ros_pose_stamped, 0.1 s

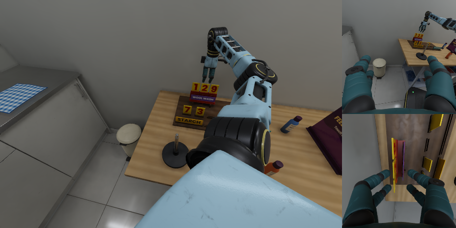R 311 -720 1034, 2 -2 -100, -43 90 -3, 34, tips 19 -25 131, 19 25 131, -19 25 131, -19 -25 131. L 454 261 1114, 19 -95 -26, -95 -24 18, 112, tips 19 66 131, 19 -66 131, -19 -66 131, -19 66 131. Base. Head -54 47. Camera 99 -65 1426, 40 -55 -73, -81 -59 0
right_pose: {position: {x: 0.3115, y: -0.7202, z: 1.0341}, orientation: {x: -0.219, y: 0.976, z: -0.014, w: 0.005}}
right_gripper: {position: 0.0341}
right_thumb: {thumb_x: 0.0187, thumb_y: -0.0251, thumb_z: 0.1307}
right_index: {index_x: 0.0186, index_y: 0.0252, index_z: 0.1312}
right_middle: {middle_x: -0.0186, middle_y: 0.0248, middle_z: 0.1309}
right_ring: {ring_x: -0.0186, ring_y: -0.0250, ring_z: 0.1310}
left_pose: {position: {x: 0.4541, y: 0.2607, z: 1.1143}, orientation: {x: 0.660, y: -0.441, z: 0.432, w: 0.428}}
left_gripper: {position: 0.1117}
left_thumb: {thumb_x: 0.0186, thumb_y: 0.0661, thumb_z: 0.1310}
left_index: {index_x: 0.0186, index_y: -0.0661, index_z: 0.1310}
left_middle: {middle_x: -0.0186, middle_y: -0.0661, middle_z: 0.1310}
left_ring: {ring_x: -0.0186, ring_y: 0.0662, ring_z: 0.1310}
base: {forward: 0.0000, left: 0.0000, turn_left: 0.000}
head: {pan: -0.942, tilt: 0.822}

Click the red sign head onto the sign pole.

right_pose: {position: {x: 0.3154, y: -0.7368, z: 1.0101}, orientation: {x: -0.214, y: 0.977, z: -0.019, w: 0.007}}
right_gripper: {position: 0.0342}
right_thumb: {thumb_x: 0.0185, thumb_y: -0.0253, thumb_z: 0.1307}
right_index: {index_x: 0.0186, index_y: 0.0258, index_z: 0.1313}
right_middle: {middle_x: -0.0186, middle_y: 0.0245, middle_z: 0.1311}
right_ring: {ring_x: -0.0186, ring_y: -0.0243, ring_z: 0.1309}
left_pose: {position: {x: 0.4544, y: 0.2607, z: 1.1141}, orientation: {x: 0.659, y: -0.441, z: 0.433, w: 0.428}}
base: {forward: 0.0001, left: 0.0000, turn_left: 0.000}
head: {pan: -0.940, tilt: 0.822}
